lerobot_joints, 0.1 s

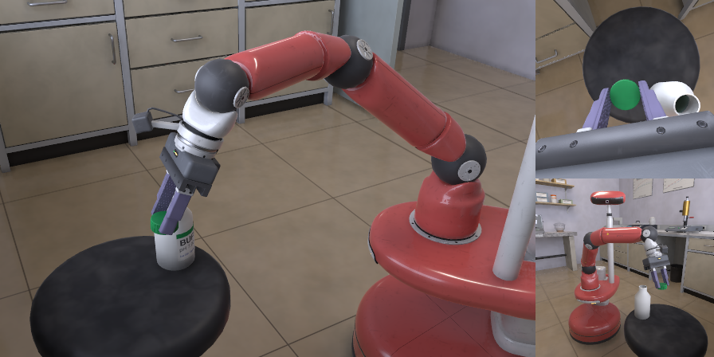R joints -22 48 61 59 -55 70 34, 534 519 706, 35 28 -90, 62 -78 0, 41. Torso joints 185. Camera 209 1160 1167, 21 -85 -48, -97 -25 2
{"j1.pos": -22.1, "j2.pos": 47.5, "j3.pos": 60.7, "j4.pos": 58.6, "j5.pos": -54.5, "j6.pos": 70.1, "j7.pos": 34.0, "grip.pos": 37, "t1.pos": 185.0}

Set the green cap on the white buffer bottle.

{"j1.pos": -15.5, "j2.pos": 49.2, "j3.pos": 69.2, "j4.pos": 59.0, "j5.pos": -52.1, "j6.pos": 70.5, "j7.pos": 14.9, "grip.pos": 28, "t1.pos": 185.2}
